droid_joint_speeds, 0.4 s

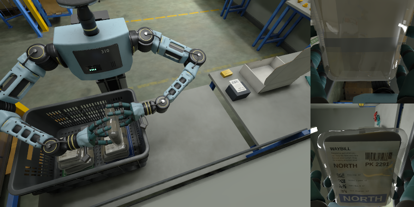R joints 67 54 -82 103 -7 41 -101, 459 -8 400, -1 100 0, 0 0 -100, 112, tips 19 -76 125, 19 75 126, -19 76 125, -19 -76 125. L joints 63 61 -81 119 -8 33 -103, 398 3 400, 0 -100 0, 0 0 100, 111, tips 18 62 131, 19 -65 131, -19 -64 130, -19 63 131. Torso joints 776. Base. Camera 722 80 966, -51 17 -84, 30 95 2

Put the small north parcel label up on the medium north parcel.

[0.00, 0.00, 0.00, 0.00, 0.00, 0.00, 0.00, 0.00, 0.000, 0.020, 0.013, 0.000, -0.021, 0.013, 0.000, -0.023, 0.013, 0.000, 0.023, 0.013, 0.00, 0.00, 0.00, 0.00, 0.00, 0.00, 0.00, 0.14, 0.000, 0.000, 0.000, 0.000, 0.000, 0.000, 0.000, 0.000, 0.000, 0.000, 0.000, 0.000, 0.000, 0.000, 0.000, 0.000]
